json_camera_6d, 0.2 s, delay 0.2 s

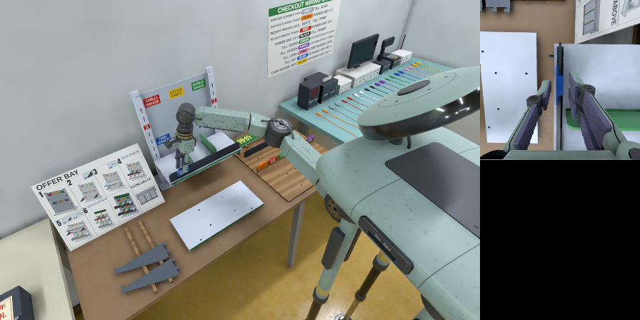R -246 27 1163, -16 83 53, -60 -51 62, 27. Base. Camera 983, -5 -75 -66
{"arm": {"position": [-0.246, 0.027, 1.163], "rotation": [-0.787, 0.219, -0.577, -0.596, -0.514, 0.617], "gripper": 0.027}, "base": [0.000, 0.000, 0.000]}

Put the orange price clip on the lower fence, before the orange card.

{"arm": {"position": [-0.184, -0.039, 1.136], "rotation": [-0.777, 0.220, -0.590, -0.612, -0.483, 0.627], "gripper": 0.027}, "base": [0.000, 0.000, 0.000]}
